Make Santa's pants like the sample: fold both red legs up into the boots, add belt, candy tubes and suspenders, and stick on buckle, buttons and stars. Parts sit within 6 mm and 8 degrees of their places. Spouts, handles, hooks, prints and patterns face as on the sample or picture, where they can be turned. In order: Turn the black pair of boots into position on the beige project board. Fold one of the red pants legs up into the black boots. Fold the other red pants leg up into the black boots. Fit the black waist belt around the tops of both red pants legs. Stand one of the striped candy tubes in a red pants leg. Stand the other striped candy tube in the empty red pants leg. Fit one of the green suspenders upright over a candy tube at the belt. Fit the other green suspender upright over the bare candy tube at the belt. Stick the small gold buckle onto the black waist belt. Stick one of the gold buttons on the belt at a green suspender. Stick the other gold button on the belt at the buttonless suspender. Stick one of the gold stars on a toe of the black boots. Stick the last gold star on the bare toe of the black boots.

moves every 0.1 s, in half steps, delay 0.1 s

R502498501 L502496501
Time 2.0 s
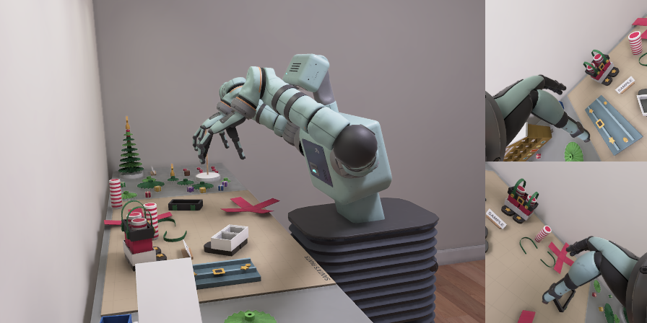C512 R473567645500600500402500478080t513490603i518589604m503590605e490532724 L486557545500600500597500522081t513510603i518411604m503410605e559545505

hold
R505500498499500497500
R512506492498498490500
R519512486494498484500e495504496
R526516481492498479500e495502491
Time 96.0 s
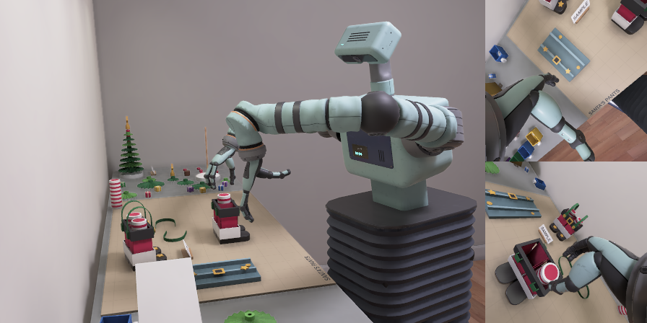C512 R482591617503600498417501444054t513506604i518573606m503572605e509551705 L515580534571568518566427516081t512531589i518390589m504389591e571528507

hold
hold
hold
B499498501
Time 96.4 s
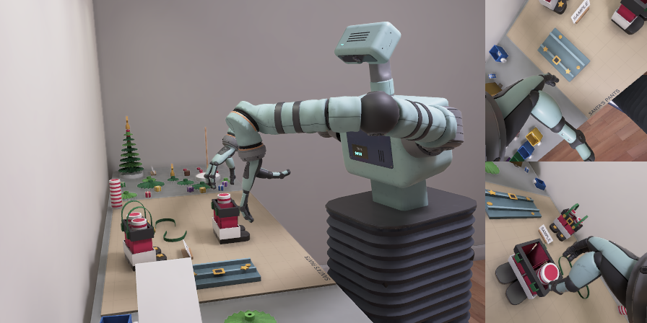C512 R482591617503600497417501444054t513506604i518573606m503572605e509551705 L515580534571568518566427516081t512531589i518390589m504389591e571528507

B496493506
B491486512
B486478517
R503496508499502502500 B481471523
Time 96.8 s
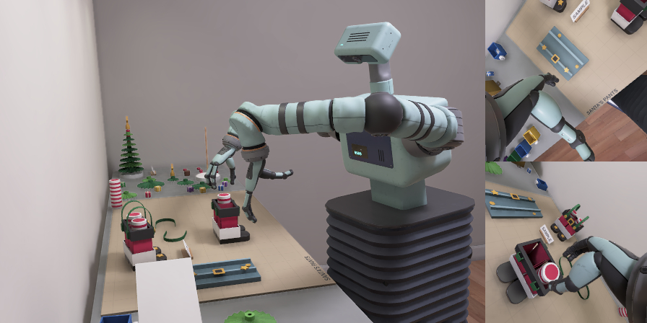C512 R483591619503600498420501441054t513506604i518573606m503572605e507551709 L520581538570568521565427519081t512531589i518390589m504389591e575528512

B477464528
R500496504500500500500 B474458533
R498498504 B471453537
B468449541
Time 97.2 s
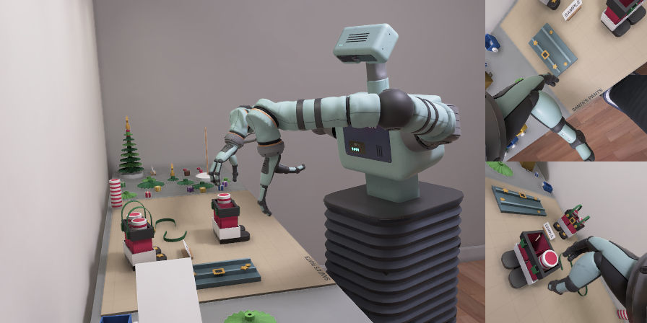C512 R485591628503600498426501433054t513506604i518573606m503572605e499551718 L530580551568568528563427526081t512531589i518390589m504389591e587528530

B466445543
B465442545
B465441546
B464441547
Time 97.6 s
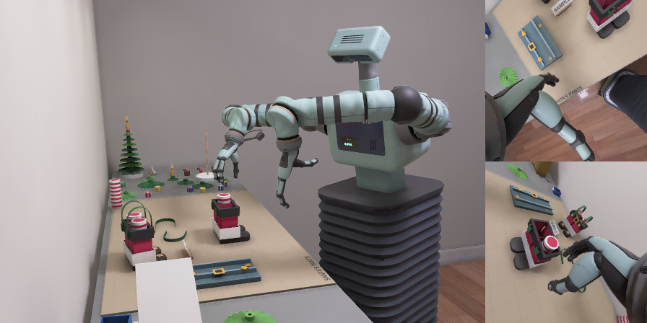C512 R486591640503600499436501423054t513506604i518573606m503572605e488551730 L541580570563568537559427534081t512531589i518390589m504389591e600528556

R500498500 B464442546
B466443544
B468446542
B469450540
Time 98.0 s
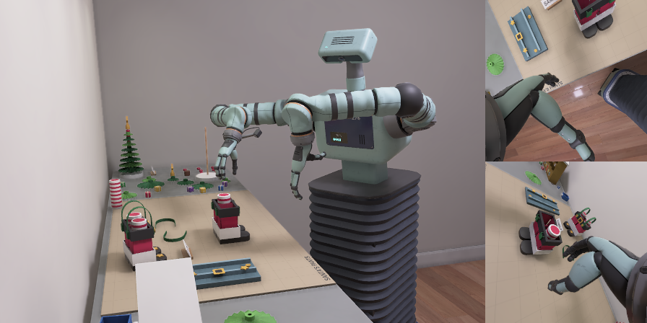C512 R485591649503600499446501416054t513506604i518573606m503572605e475551741 L548580587558568544554427541081t512531589i518390589m504389591e610528584

B472455536
B475460531
B479466527
B483473522
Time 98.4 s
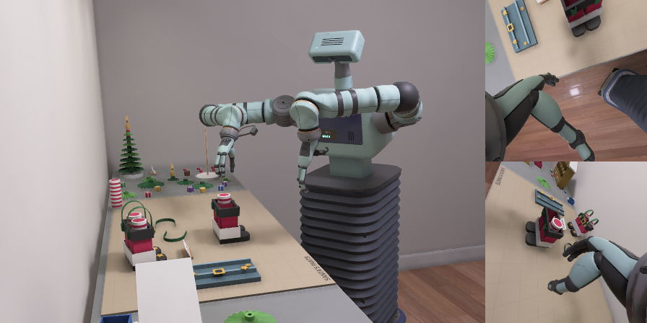C512 R484591658503600499455501411054t513506604i518573606m503572605e465551747 L553580603553568550550427547081t512531589i518390589m504389591e614528604

B487480516
B492488510
hold
hold
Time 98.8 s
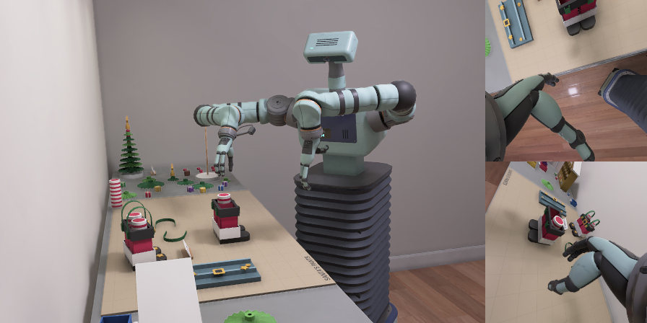C512 R483591660503600499457501410054t513506604i518573606m503572605e461552749 L554580606552568551548427548081t512531589i518390589m504389591e616528611

hold
hold
hold
hold
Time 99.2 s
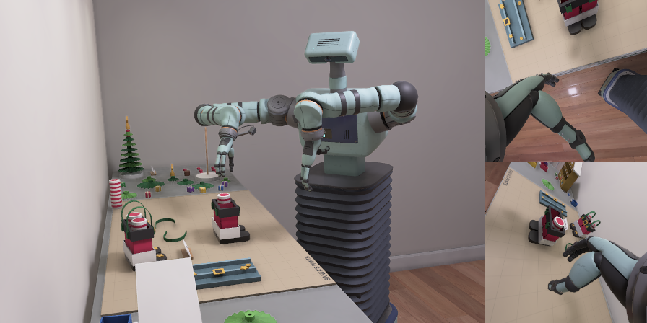C512 R483591660503600499457501410054t513506604i518573606m503572605e461551749 L554580606552568551548427548081t512531589i518390589m504389591e616528611

hold
hold
hold
R502502501 L502504501
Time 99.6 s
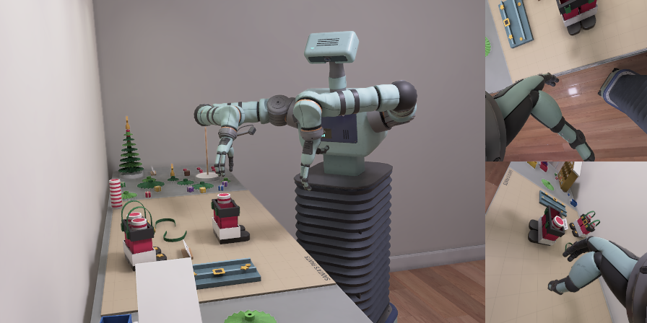C512 R483591659503600499457501410054t513506604i518573606m503572605e461551749 L554581606552568552548427548081t512531589i518390589m504389591e616528611

R502518501e496516494 L502518501e496522494
R502536501e493530491 L502536501e497540486
R501550498503500499500e491542490 L501550498503500499500e497550481
R501550498e491540492 L502550496e496548483
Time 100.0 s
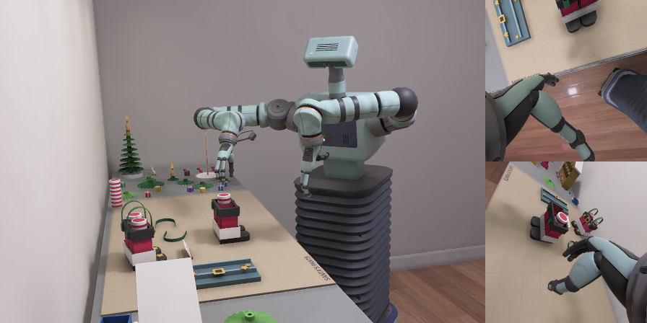C512 R483599659504600500457502410054t513506604i518573606m503572605e460557748 L554589606552568552548426547081t512531589i518390589m504389591e616535609

R502542501e492538494 L503544499e499544482
R504536502e492538494 L505536504e501540483
R505530504e492534494 L505530504e500536485
R505526504e492530494 L503524503e500534485
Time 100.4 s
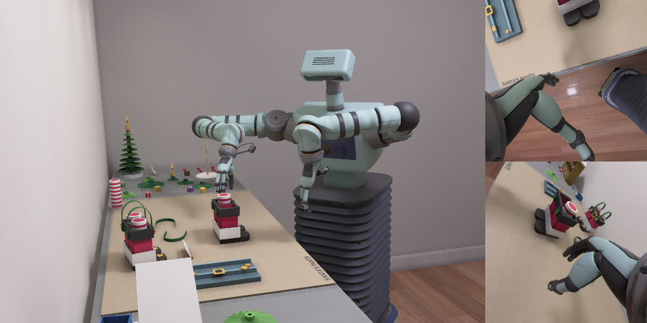C512 R483609659504600501457502410054t513506604i518573606m503572605e458564748 L554598605552568552548426547081t512531589i518390589m504389591e616544605

R504516502497500501500e492526494 L503516503497500501500e500530485
R502500501 L504500502e499512493
hold
hold
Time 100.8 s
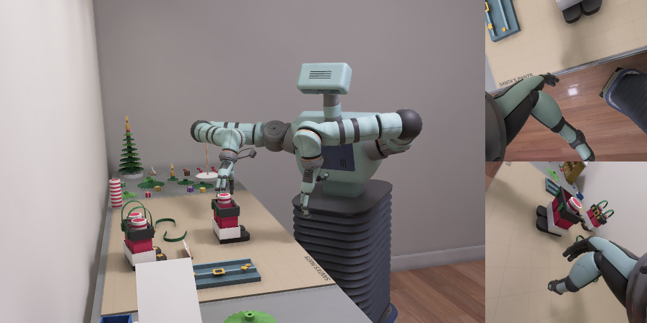C512 R483610659503600499457501410054t513506604i518573606m503572605e457566748 L554600605552568551549427548081t512531589i518390589m504389591e617546603

hold
hold
R460494513500512500500t500497500i500503499m500503500
R417486530502524501500
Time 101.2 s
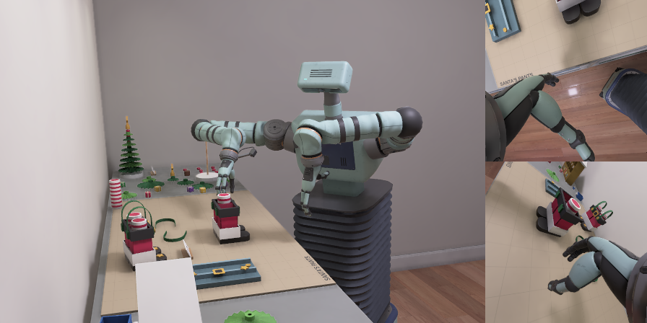C512 R480610661503600499454501411055t513506604i518573605m503573605e458565751 L554600606552568551549427548081t512531589i518390589m504389591e617547603

R403482539502528501500i500503500m500503500
R403482539499528502500
R404484537499528502500
R404484535502528501500
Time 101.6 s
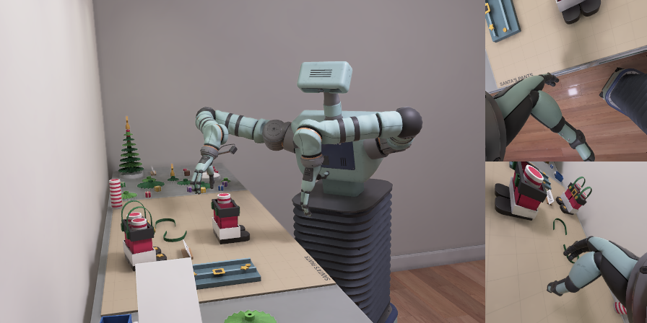C512 R456607670503600499434501425060t513503604i518576605m503576605e463553762 L555600606552568551549427548081t512531589i518390589m504389591e617546603

R404484535502528501500
R404484537501528503500
R404484537501528503500
R404484535501528503500
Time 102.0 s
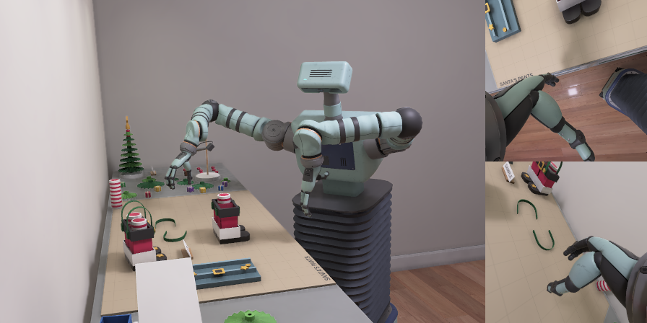C512 R436604676503600499422502438060t513503604i518576605m503576605e466548765 L554600606552568551549427548081t512531589i518390589m504389591e617547603

R404484535501528503500
R406484536503528503500
R404484537503528503500
R404484535501528503500
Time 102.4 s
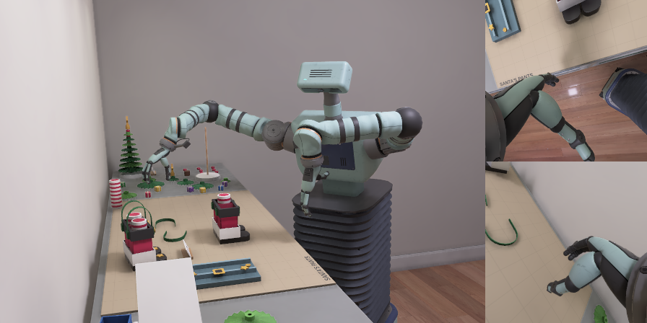C512 R415601684502600500410501456060t513503604i518576605m503576605e465550764 L554600606552568551549427548081t512531589i518390589m504389591e617547603

R406484536501528503500
R406484536501528503500
R404484535501528503500
R405484533501528503500
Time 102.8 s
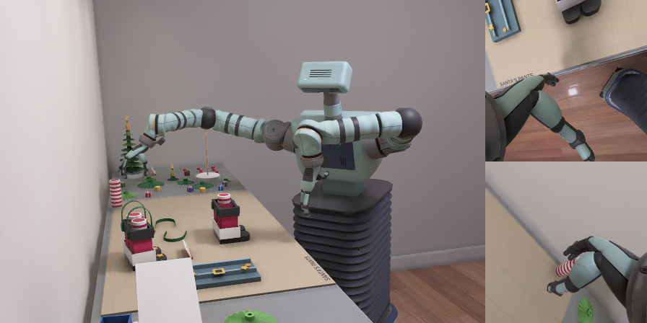C512 R390597693501600499402501478060t513503604i518576605m503576605e461558758 L554600606552568551549427548081t512531589i518390589m504389591e617547603

R405484533503528503500
R413486530503526503500
R449492517501516503500
hold
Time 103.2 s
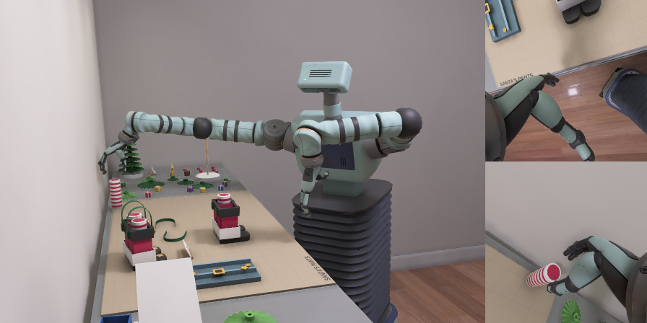C512 R375596699501600499400501493060t513503604i518576605m503576605e457565745 L554600606552568551548427548081t512531589i518390589m504389591e617547603

hold
hold
R504496502502500501500
hold
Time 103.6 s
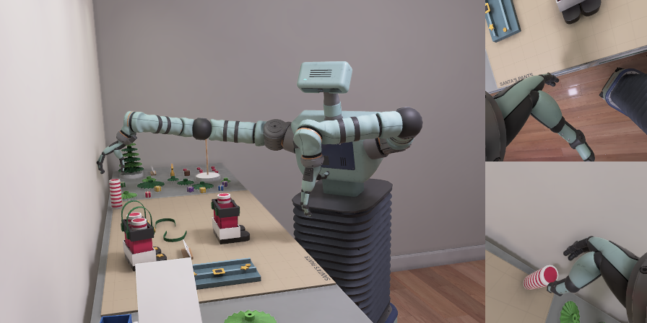C512 R375595699500600500400500493060t513503604i518576605m503576605e457565745 L555600606552568551549427548081t512531589i518390589m504389591e617547603

hold
hold
R508522501
R510548502
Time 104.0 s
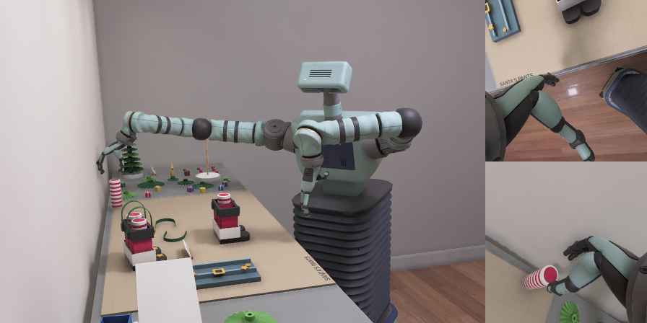C512 R376599699500600501400500493060t513503604i518576605m503576605e457565746 L555600606552568551549427548081t512531589i518390589m504389591e617547603

R506548502
R504536502e500510500
R504518500
hold
